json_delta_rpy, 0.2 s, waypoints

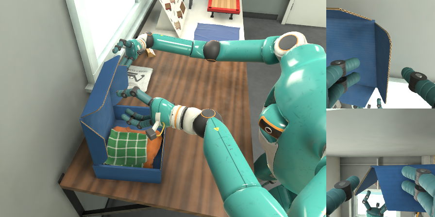R 701 -191 290, 39 91 14, 6 13 -99, 60, tips 0 -39 145, 12 38 147, -12 38 147. L 603 104 352, 93 -33 -14, 14 -5 99, 59, tips 0 39 145, 12 -38 147, -12 -37 146. Base. Camera 465 564 825, 5 -69 -72, -100 -8 1

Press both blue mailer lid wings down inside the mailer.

{"right": {"position": {"x": 0.1, "y": 0.1, "z": 0.3}, "grip": 0.47, "thumb": {"thumb_x": 0.0, "thumb_y": 0.3, "thumb_z": 0.0}, "index": {"index_x": 0.0, "index_y": -0.4, "index_z": 0.0}, "middle": {"middle_x": 0.0, "middle_y": -0.4, "middle_z": -0.1}}, "left": {"position": {"x": -0.2, "y": 1.8, "z": -0.9}, "rotation": {"roll": -0.5, "pitch": -0.5, "yaw": -1.0}, "thumb": {"thumb_x": 0.0, "thumb_y": -0.3, "thumb_z": 0.1}, "index": {"index_x": 0.0, "index_y": -0.4, "index_z": 0.0}, "middle": {"middle_x": 0.0, "middle_y": 0.1, "middle_z": 0.1}}, "base": {"forward": -0.1, "left": 0.0, "turn_left": 0.0}}
